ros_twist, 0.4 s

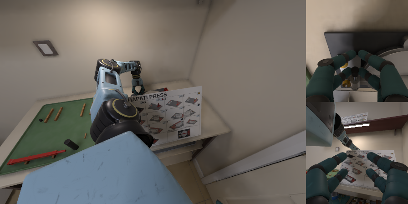R 244 -41 970, -7 86 50, 100 5 6, 36, tips 19 -26 131, 19 26 131, -19 26 131, -19 -27 131. L 270 682 866, -4 -22 -97, 99 -17 0, 3, tips 19 9 131, 19 -10 131, -19 -16 128, -19 9 127. Base. Head 63 46. Camera 89 74 1412, 32 62 -72, 89 -45 0

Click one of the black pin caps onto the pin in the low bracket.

right_twist: {linear: {x: 0.000, y: 0.000, z: 0.000}, angular: {x: 0.00, y: 0.00, z: 0.00}}
right_gripper: {position: 0.037}
right_thumb: {thumb_x: 0.000, thumb_y: 0.000, thumb_z: 0.000}
right_index: {index_x: 0.000, index_y: 0.000, index_z: 0.000}
right_middle: {middle_x: 0.000, middle_y: 0.000, middle_z: 0.000}
right_ring: {ring_x: 0.000, ring_y: 0.000, ring_z: 0.000}
left_twist: {linear: {x: -0.002, y: -0.007, z: -0.003}, angular: {x: -0.01, y: -0.02, z: 0.00}}
left_gripper: {position: 0.003}
left_thumb: {thumb_x: 0.000, thumb_y: 0.000, thumb_z: 0.000}
left_index: {index_x: 0.000, index_y: 0.000, index_z: 0.000}
left_middle: {middle_x: 0.000, middle_y: 0.000, middle_z: 0.000}
left_ring: {ring_x: 0.000, ring_y: 0.000, ring_z: 0.000}
cmd_vel: {linear: {x: 0.000, y: 0.000}, angular: {z: 0.000}}
head: {pan: 0.00, tilt: 0.00}
